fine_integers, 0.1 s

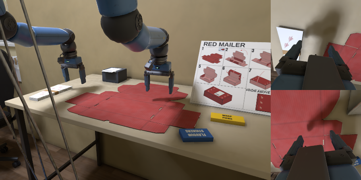R 557 -226 66, 14 0 -99, 0 -100 0, 94. L 556 225 65, 14 0 -99, 0 -100 0, 94. Base. Camera -247 -440 325, 88 36 -30, 38 -93 0
55662,-22623,6624,-31338,1,-2183,9400,55568,22523,6549,-31301,65,-2177,9400,0,0,0

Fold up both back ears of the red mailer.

55642,-22574,6676,-31346,-1,-2192,9400,55547,22563,6556,-31308,65,-2188,9400,187,-4230,-475
